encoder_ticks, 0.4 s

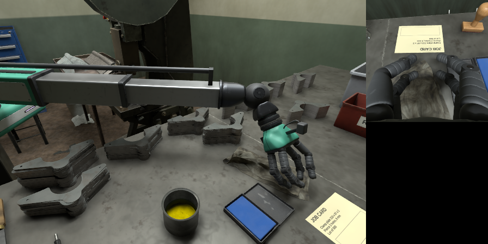R joints -1 249 249 -38 -62 149, 1145 -120 815, 48 -54 -69, -75 -66 0, 35, tips 18 -26 147, 18 26 147, -18 26 147, -18 -26 146. Torso joints 655. Camera 899 -538 1220, -12 85 -52, 99 14 -1
2040,249,249,1612,1345,3746,35,18,-26,147,18,26,147,-18,26,147,-18,-26,146,655

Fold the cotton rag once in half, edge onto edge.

2025,275,275,1564,1177,3933,35,18,-26,146,18,26,147,-18,26,146,-18,-26,146,655
